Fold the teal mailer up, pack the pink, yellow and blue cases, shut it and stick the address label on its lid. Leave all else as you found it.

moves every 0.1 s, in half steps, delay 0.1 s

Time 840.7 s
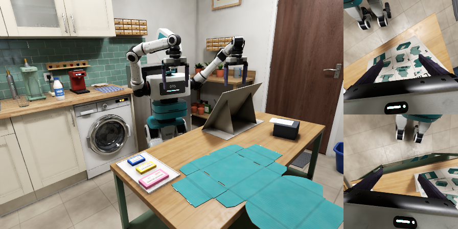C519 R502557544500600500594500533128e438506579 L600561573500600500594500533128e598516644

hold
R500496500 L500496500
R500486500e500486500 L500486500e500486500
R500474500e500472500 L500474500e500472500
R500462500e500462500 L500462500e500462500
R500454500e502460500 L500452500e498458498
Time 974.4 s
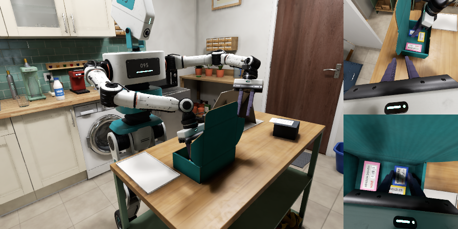C519 R524620427522594474424500435049e436541443 L576577464471582450413500549032e571518569

R500512500
hold
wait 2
R500498500500500500510 L500500500500500500516
R500498500500500500508
hold
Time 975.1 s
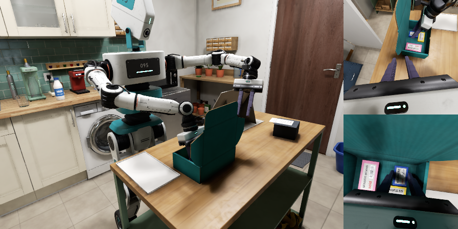C519 R524622427522594474424500435049e436543444 L576577464471582450413500549032e571518569

hold
hold
hold
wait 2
R498484500
R498452502
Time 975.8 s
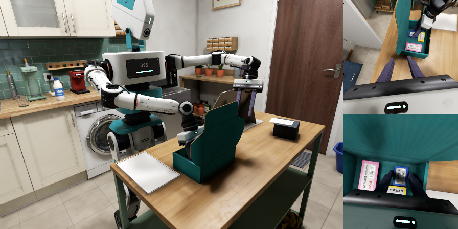C519 R524621427522594474424500435057e436542443 L576577464471582450413500549048e571518569

R492418504
R484394509502496500500
R460398496502484500500
R425424475500464500500
R404444458500450500500
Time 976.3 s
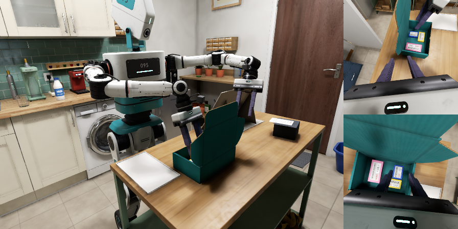C519 R515597426526594477434500425057e423531435 L577577464471582450413500549048e571518569

R406448452500444500500
R424450445500438500500
R448450436500432500500
R469452431502430498500 L502502498
R487454432500430498500 L502506494
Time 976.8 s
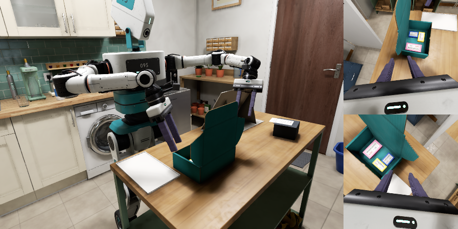C519 R498584412536593493480500402057e401527431 L576577464471582450413500549048e571518569

R510464444498438500500 L502510488502500500500
R535476465498452500500 L499514482
R551486478498462500500 L499516478
R553488480498466500500 L499518478
R552500496498476498500 L491522474
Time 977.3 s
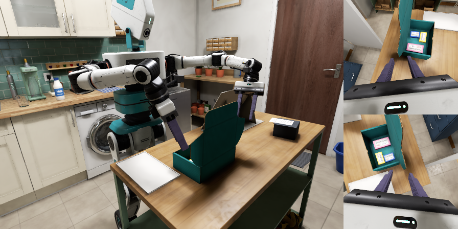C519 R506576400535593513531501405057e421523434 L576580459471582451413499549048e570519563

R549524518498490498500 L479532469
R539542527498498500500 L469536467500500498500
R529544523 L469538471
R519534515 L479528481e495504484
R506516506
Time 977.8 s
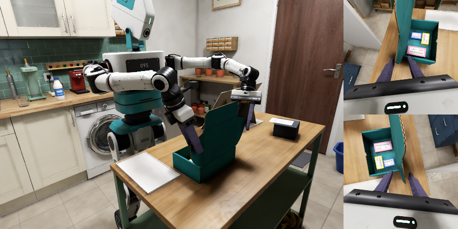C519 R516585406535593513536500407057e430526438 L570589452472582451413500549048e568522556

hold
L500500500
hold
R500500500500500500460 L498500502500500500460
R498500504500500500460 L492498508500500500460
R496500506500500500460 L492498510500500500460
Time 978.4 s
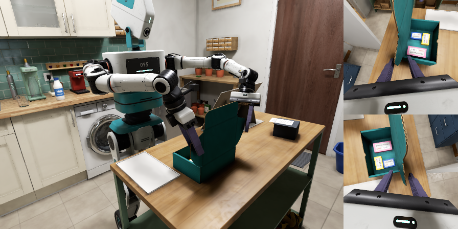C519 R516585406535593513536500407057e429526438 L570590452472582451413500549048e568522556

R494500504 L496500508500500500460
R496500502 L496502504500500500475
R498500504500500500464 L498502502
R498500508500514500500 L494500504500484500500
R496500512500540500500 L486502509500460500500
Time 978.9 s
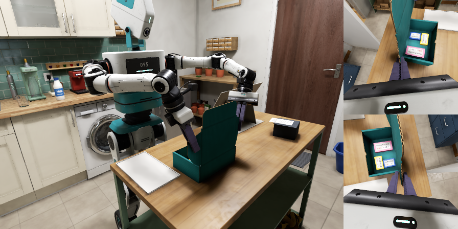C519 R515585407535593513534500406017e425527436 L568589454473582450413500548002e569521560

R495500516500554500500 L480502509500446500500
R497500518500552498500 L478502507500446500500e497442516
R501500514500550498500 L480502503500448500500e490436496
R503500514500548496500 L480502503500452500500e489456486
R500500510498548496500 L480504503500454500500e493484482
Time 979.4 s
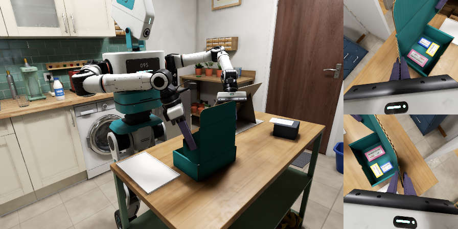C519 R514585411538592497494499400008e416527433 L563590455497581442400502508002e569510565

R500500512498550496500 L480506503498452500500e499514484
R501502514498556494500 L480506499496444498500e497524466
R503502518496560490500 L478508499494440498500e490520448
R501504520493562486500 L478510497490440496500
R501508520489558480500 L478512497486442495500
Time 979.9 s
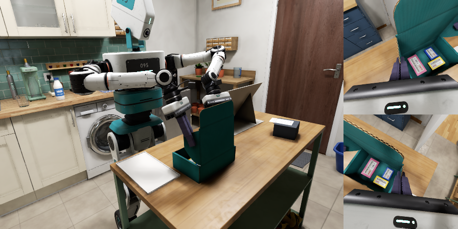C519 R515586415536590475447498415002e415525433 L557590455527578443408502460002e568511558

R497514524483550473500 L478518501478448491500
R491520524475538465500 L478524507471462485500
R483528525464518461500e476538497 L482532513471482479500e480552453
R481532521463504463500e474544499 L483534515475496477500e478526453
R487528515471496475500 L486528511485502485500e464476443
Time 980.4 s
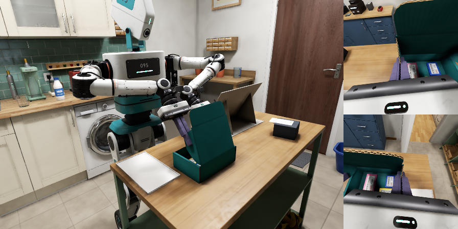C519 R513589421543571444419503442002e414530433 L552594456558555440430496429002e562524542

R494520510483494487500e498510500 L494520506496504490500e456438436
R496518508488494492500e520460499 L500514502500506492500e448428438
R503522518490494492500e554412508 L502512500500504492500e446448444
R499522514490494492500e587376529 L500510500502502494500e458470460
R494516504492494494500e573398533 L500506498504502498500e473480477
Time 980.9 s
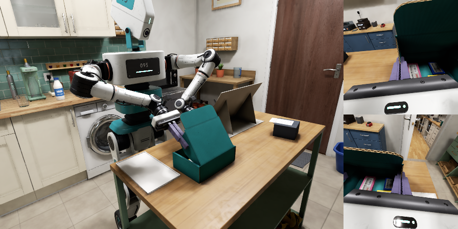C519 R510593424554549432421503439002e423518435 L550599459563536431427496432002e548515524

Re533454519 Le490484492
R498510498500498500500
hold
R500502498500500500500
L500506498508500504500
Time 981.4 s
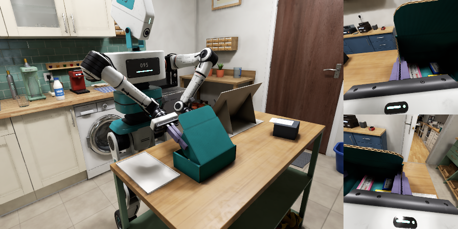C519 R510593424557547432422502437002e427511437 L550599459563534430427497432002e546514523

hold
R502502500
hold
R500500500500500500500
hold
hold
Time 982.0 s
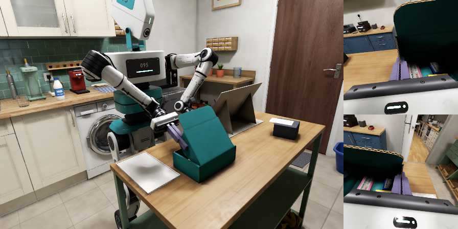C519 R510593424556548432422502437002e427511438 L550599459562536430426497433002e546513523

hold
R500504500500498498540
R500508502500498498540
R500512502500498498540
R502512502500498498540
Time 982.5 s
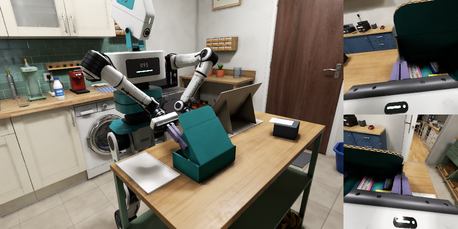C519 R509593424556547432422502437002e426511437 L550599459562535430426497433002e546513523

R502510502500498498540
R500500498498500498540
R498500498500500500528
R500500500500500500500
hold
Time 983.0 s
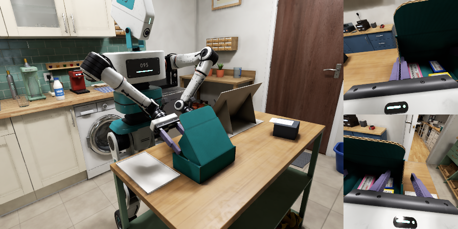C519 R509595425557547433423502437074e427512437 L550599458562537431426498433002e547512523

R502500500
R492492508502502500500e500490502
R469474535506506498500e492478500
R448462550512512496500e480474497
R431462535516520493500e466474491
R420466503522526493500e437474484
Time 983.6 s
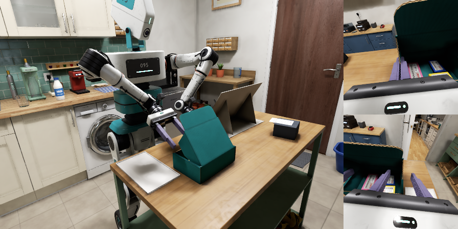C519 R502589432554550432419508442074e422507437 L550599458562537431426498432002e547512523

R411472465532534491500e399474480
R424470443538540487500e387472484
R466456445542546486500
R504440454546550486500
R520434459547550484500
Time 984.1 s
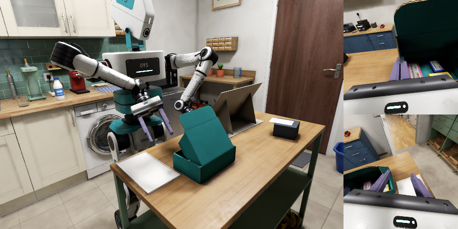C519 R485580423538565434408529474074e403501434 L550599458562537431426498432002e547512523

R527440465545550484500
R539452480545550484500e530484509
R554460494545548484500e548486510
R560462498545548484500
R564466506544546486500
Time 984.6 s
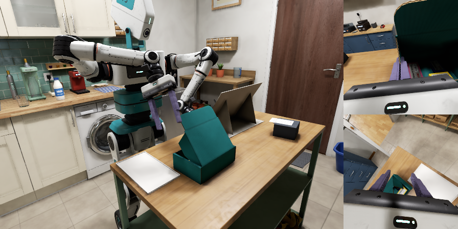C519 R495565416522586453415540533074e406496436 L550599458562537431426498432002e547513523

R579478529538538487500
R594490554528530489500
R597502572518520493500
R587512581510512496500
R567522579
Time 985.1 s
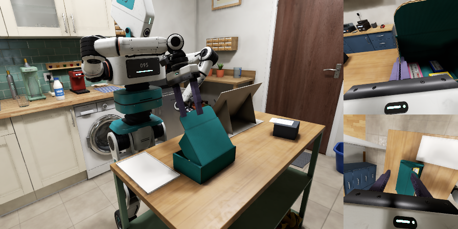C519 R517560427520595476436531570074e428498442 L550599458562537431426498432002e546513523

R541528570
R508528552
R487532539
R481540531
R483546523
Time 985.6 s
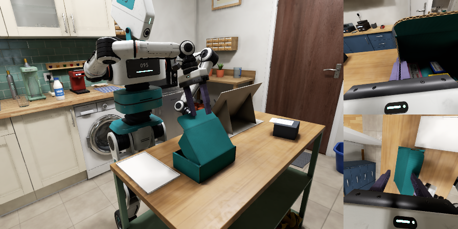C519 R525567443520595475438532572073e437500446 L550600459562536430426496433002e547514523

R489552514504500502500
R492556508506500504500
R500556500508500506500
R506554490510500510500
R511550484512498512500
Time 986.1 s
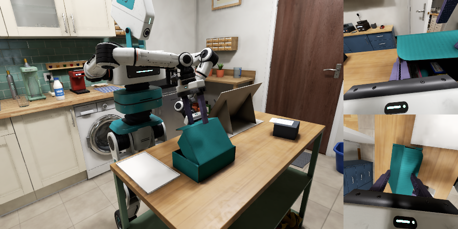C519 R523578446519596478438529573073e438504445 L550600459562536430426496433002e547514523

R511540480510500510500
R507524486506500504500
hold
hold
hold
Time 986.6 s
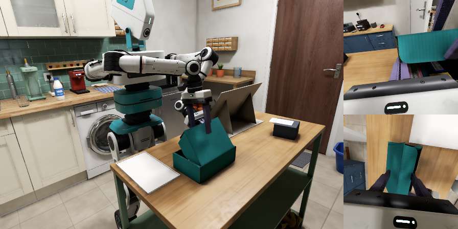C519 R526586443512598486436519574074e443511447 L550600458562537431426498432002e547513523

hold
hold
R500510496500500502476
R500518496502500502500
R498516496
hold
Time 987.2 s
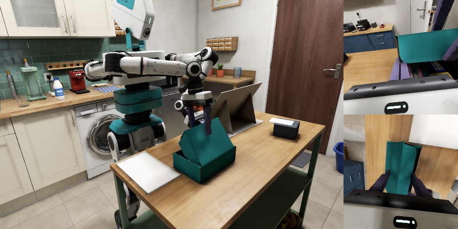C519 R526588443511599487436517575074e444512447 L550600458562537431426498432002e547513523

hold
hold
hold
hold
hold
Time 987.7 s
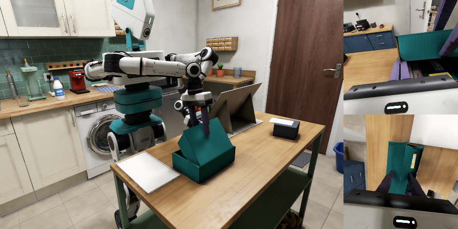C519 R526587442512598486436518575051e443512447 L549600458562537431426498433002e547513523

hold
R500500500500500500500 L500500500500500500500
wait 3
R500500500500500500503 L502500500500498500512
L504500500
L506500500502498498500
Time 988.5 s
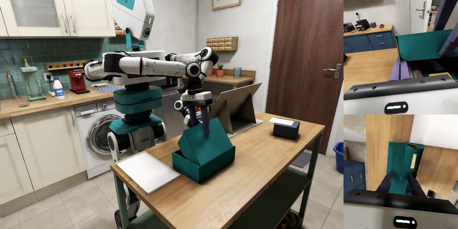C519 R526587442512598486436519575051e443512447 L549600459562537431426497433002e547513523

hold
L500500498500498500500
hold
hold
hold
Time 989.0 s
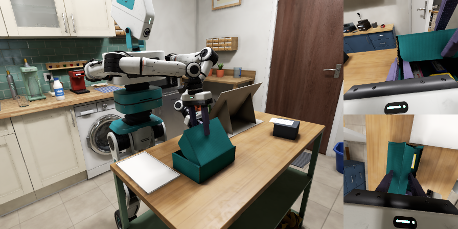C519 R526587442512598486436519575054e443512447 L550600458563537432427498432014e547513523

L492500508506502504500
L471502531518504511500e529484531
L458500552531506523500e550480560
L456498558539504533500e557476578
L468496553545500536500e553470584
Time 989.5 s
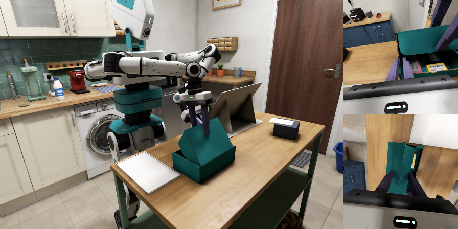C519 R526587442512598486436519575054e443512447 L543600466555555438425501434014e552510529

L498492548549498536500e545468586
R498506502 L532484539551498536500e535464585
R494514506494498496500 L561468520553498534500e529478573
R492522510486498491500 L576454501549498534500e522506547
R490528510479500485500 L586452487537498535500
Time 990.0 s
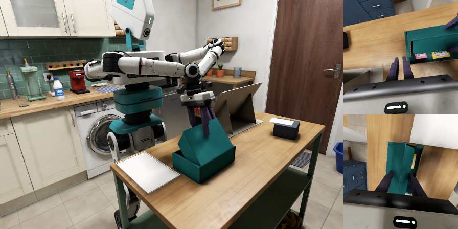C519 R525588443515597483436523574055e442512446 L550594475532591474425507434014e563502551

R490532512479500481500 L579460481523500529500
R490530512483498485500 L548476486511500516500
R495526516488496488500e481574479 L516492495
R494522510488498488500e473632475 L504500500500500500500e500502500
R494522502485502487500e471634485 L504500498500500500500
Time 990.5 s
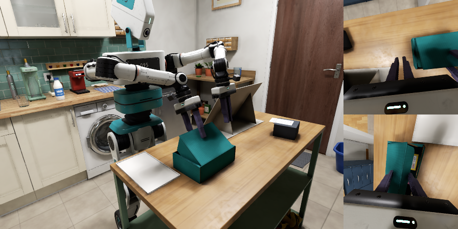C519 R523595447529590467441544567055e436516442 L563586473516598488425504434014e565505553

R494528500479502483500e472638503
R494532502475500481500e471636515
R496522500483500487500e479586515
hold
R500502498
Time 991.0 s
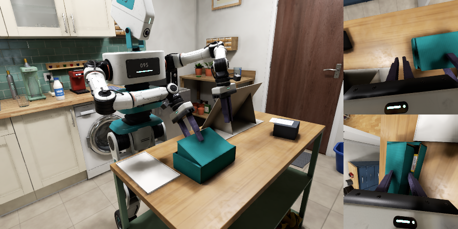C519 R522600447541578453449562559054e429548442 L564586472515598488425504434014e565505553

hold
R498502500506500504512 L500500500500500500532
R490502506521500519500
R482502511535500533500
R483504515544498538500
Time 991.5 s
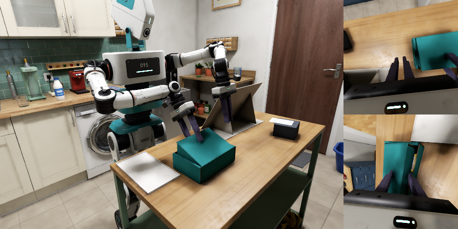C519 R520600448530589465442546567065e431546442 L564586472516598488425504434037e565505553

R487508515543500536500
R490520512535500531500
R494530508527500525500
R496532506517500515500
R498526504508500508500
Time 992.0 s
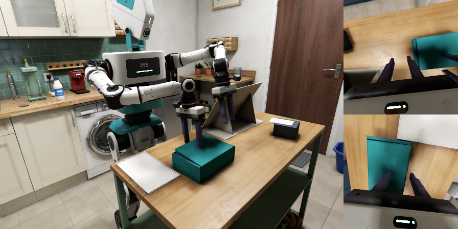C519 R518604451506600493434509575066e439544446 L564586472516598488425504434046e565505553

R500516502
R498496498498498498500 L512498504500496500500
R488456488494496492500 L559492518494476502500
R481420473490488488500 L603484532490454504500
R484434457491466484500 L622480539488446504500
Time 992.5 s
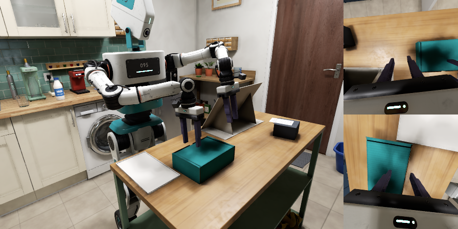C519 R515598448510599491431514571066e435542443 L575585476516598487438500422046e567506559

R488466444497444484500 L620484541486444503500
R490482436499436486500 L610494548484438505500e512508550
R492482438499434486500 L598502556484434505500e510508550
R492484440495434484500 L592504561482434505500e508508552
R490488442493436480500 L590506561482434505500
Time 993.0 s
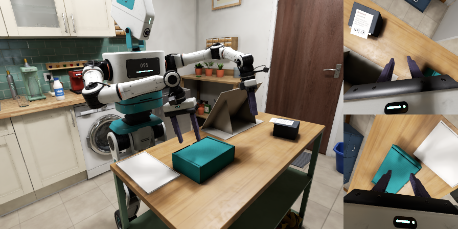C519 R513591432528596499406527523066e420540436 L604583490520597483491485402046e570508572

R490494444489438478500 L590506561482432507500
R492496446487438476500 L590510563482434507500
R492496450485438477500 L593520571482438507500
R492496450483438477500 L593530578482440507500
R492496450483438477500 L593534580482440507500
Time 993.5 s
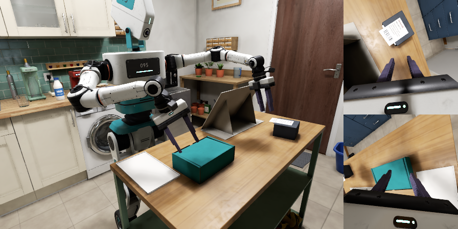C519 R510590418545589510418545465066e409542434 L629587508524595480550470419046e571514583

R492496454485444479500 L583536575482446507500
R495498472491466486500 L556542552488464504500
L527544529494482502500
L510526510
L502508502
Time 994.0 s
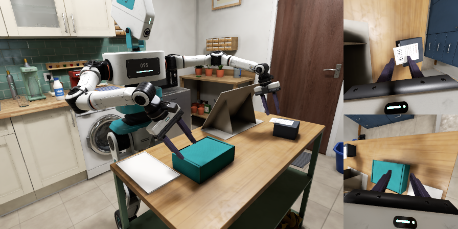C519 R509589412551585517435550443066e408543434 L642597521526594479573466440046e571519586

R498502500
hold
hold
L500502500
L502514500496498496500
L504528498494498492500e499504514
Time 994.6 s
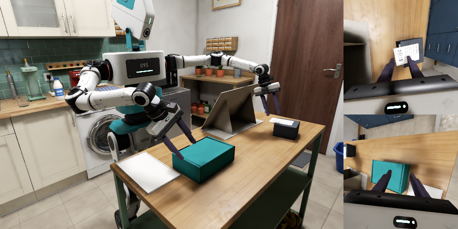C519 R509589412551585517435550443066e408543434 L642597521526594479572466440046e571519586

L506534498494500492500e500506508
L508530494496500494500
L508528494
L508524494498500498500
L508516494
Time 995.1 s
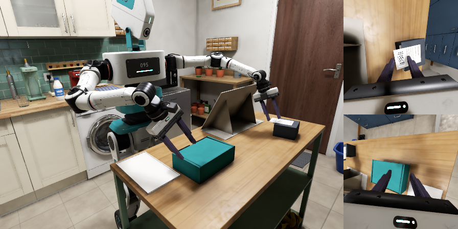C519 R509589412550585517435550443066e408543434 L644605519531592475571460442046e571522586

L508504494
L504496494
L502490498
L502484500
L502478500
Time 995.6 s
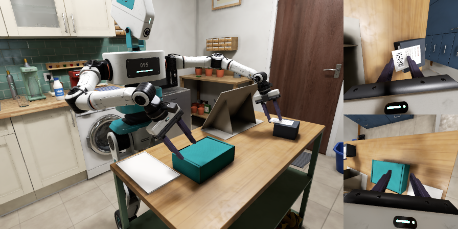C519 R509589412550585517435550443066e408543434 L646606518532591474571459442046e572523584

L502480500
L502482498
hold
L500496500
hold
